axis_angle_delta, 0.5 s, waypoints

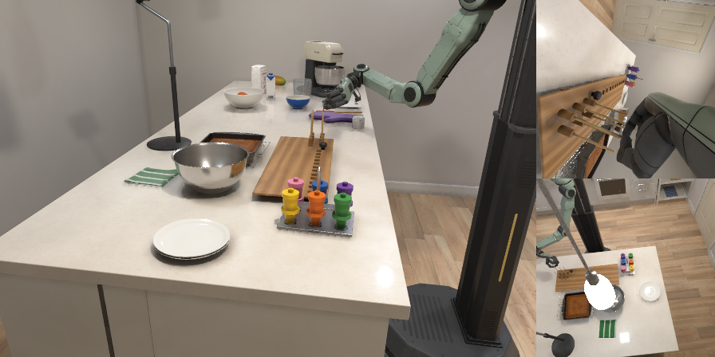R 577 -251 186, 87 25 -43, -27 96 0, 0, tips 22 46 129, 25 64 131, 8 52 80, -14 49 71. Base. Camera 496 1556 588, 16 -91 -38, -98 -17 0

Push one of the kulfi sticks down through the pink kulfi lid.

position: 2.2 0.3 11.1; rotation: 0.56 -0.56 0.61 0.4; thumb: 0.3 1.8 -1.0; index: 0.4 -1.7 -1.2; middle: 0.0 0.1 -0.4; ring: 0.0 0.1 -0.3
base: 0.0 0.0 0.0
